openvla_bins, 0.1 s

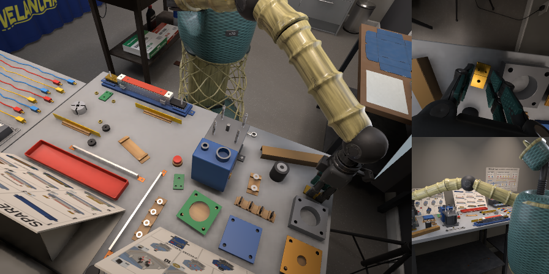R 344 161 716, -8 62 78, -55 63 -55, 38. Base. Camera 668, 8 -62 -78

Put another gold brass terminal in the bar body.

128 129 129 128 128 128 86 128 128 128
